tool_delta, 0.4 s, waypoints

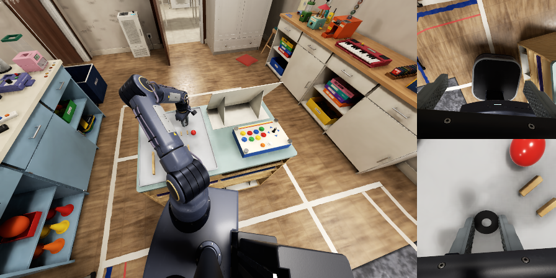R -156 739 618, 0 100 0, -43 0 -90, 34. L -466 379 -148, 0 100 0, 12 0 99, 110. Base. Head -83 57. Camera 755, 0 83 55, 100 0 0

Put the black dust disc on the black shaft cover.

R528507456500500500490 L500500500 B500500500 E501500
